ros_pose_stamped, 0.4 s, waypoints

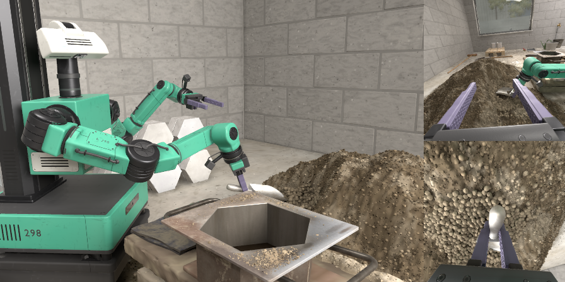R 579 95 203, 27 21 -94, -25 96 14, 17. L 454 340 473, 77 -61 -17, -62 -79 0, 80. Camera 580 -1072 633, -9 97 -21, 100 9 -3
right_pose: {position: {x: 0.5794, y: 0.0950, z: 0.2029}, orientation: {x: -0.114, y: 0.978, z: 0.092, w: 0.151}}
right_gripper: {position: 0.0170}
left_pose: {position: {x: 0.4538, y: 0.3397, z: 0.4730}, orientation: {x: 0.724, y: -0.250, z: 0.608, w: 0.211}}
left_gripper: {position: 0.0800}

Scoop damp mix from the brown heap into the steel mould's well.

right_pose: {position: {x: 0.5800, y: 0.0952, z: 0.2021}, orientation: {x: -0.113, y: 0.978, z: 0.090, w: 0.150}}
right_gripper: {position: 0.0000}
left_pose: {position: {x: 0.4533, y: 0.3401, z: 0.4727}, orientation: {x: 0.722, y: -0.254, z: 0.606, w: 0.214}}
